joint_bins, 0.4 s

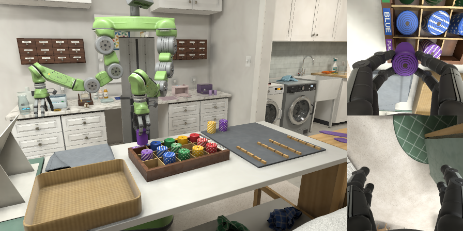R joints 73 -18 67 67 111 158 37, 180 -558 178, 0 0 -100, 100 1 0, 126, tips 18 -74 147, 18 74 147, -18 74 147, -18 -74 147. L joints -20 24 19 70 117 151 -23, 544 37 155, -1 1 -100, 94 35 0, 34, tips 18 25 146, 18 -25 146, -18 -25 146, -18 25 146. Torso joints 780. Base. Camera 1630 76 535, -96 11 -27, 11 99 -1

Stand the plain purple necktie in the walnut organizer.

128 128 128 128 128 128 128 255 128 128 128 128 128 128 128 128 128 128 128 128 126 133 121 126 136 118 138 40 128 128 128 128 128 128 128 128 128 128 128 128 128 128 128 128
